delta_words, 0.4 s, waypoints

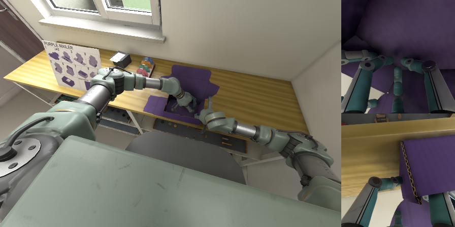R 206 619 361, 5 79 61, -68 -42 60, 83, tips 0 4 138, 27 22 151, -94 55 130. L 141 630 417, 57 82 -4, -75 54 38, 17, tips 0 15 146, 17 -10 147, -13 -8 146. Base. Head 15 59. Camera 659, 0 86 51, 100 0 0

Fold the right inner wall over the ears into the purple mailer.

R right 0 tipaway 0 close 1t500508494i494491498m499500499 L right 24 down 6 near 6 tipaway 0 open 1t500501500i497502500m498499500 B500500500 E499500
